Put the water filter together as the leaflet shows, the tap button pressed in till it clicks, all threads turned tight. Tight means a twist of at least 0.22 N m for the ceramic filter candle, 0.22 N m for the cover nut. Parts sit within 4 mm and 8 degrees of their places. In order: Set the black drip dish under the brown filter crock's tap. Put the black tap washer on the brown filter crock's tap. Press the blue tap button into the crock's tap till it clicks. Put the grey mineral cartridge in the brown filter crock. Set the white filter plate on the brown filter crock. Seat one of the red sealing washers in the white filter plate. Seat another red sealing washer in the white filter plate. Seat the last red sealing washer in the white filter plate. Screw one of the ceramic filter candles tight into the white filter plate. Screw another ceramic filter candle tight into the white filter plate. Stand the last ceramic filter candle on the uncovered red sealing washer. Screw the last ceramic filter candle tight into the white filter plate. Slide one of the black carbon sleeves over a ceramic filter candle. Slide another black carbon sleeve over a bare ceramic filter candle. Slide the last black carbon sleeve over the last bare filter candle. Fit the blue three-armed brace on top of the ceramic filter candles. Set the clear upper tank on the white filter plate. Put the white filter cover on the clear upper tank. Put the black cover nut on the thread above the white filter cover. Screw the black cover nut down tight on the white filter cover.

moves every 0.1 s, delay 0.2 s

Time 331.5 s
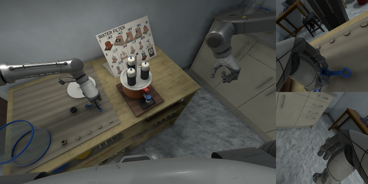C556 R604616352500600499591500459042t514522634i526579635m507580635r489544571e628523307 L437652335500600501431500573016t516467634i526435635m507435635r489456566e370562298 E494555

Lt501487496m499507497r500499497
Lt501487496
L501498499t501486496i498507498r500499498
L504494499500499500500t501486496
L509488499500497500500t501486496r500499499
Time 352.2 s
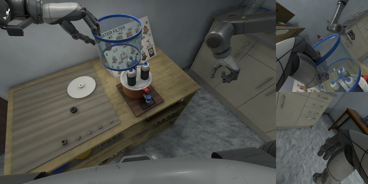C556 R604616352500600499591499459042t514522634i526579635m507580635r489544571e628523308 L463561349540590517418544464000t517459634i525443635m506443635r489436631e354550277 E494555

L524533512502496498500t500480492m500508496
L517540508t500480492
L510545504t500480492
L504547501t500480492m499507496
L501546500t500480492i498508497
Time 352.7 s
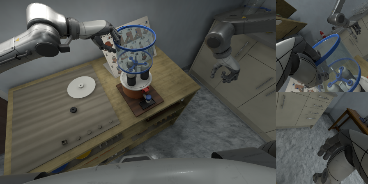C556 R604616352500600499591500459042t514522634i526579635m507580635r489544571e628523307 L477578356540589520420545460000t517459634i525443635m507443635r489436631e364564290 E494556

L499542499501499499500t500480492
L500532498t500480492
L500520499t500480493
L500510499t500480492
Lt500480492
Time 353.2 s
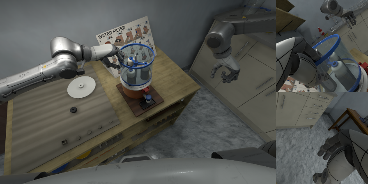C556 R604616352500600499591500459042t514522634i526579635m507580635r489544571e628523307 L478600357540589521421545459000t517459634i525443635m507443635r489436631e367580286 E494555

Lt500480492m499508496
Lt500480492
Lt500480492
Lt500480492
L499498498t500480492
L497498498t500480492
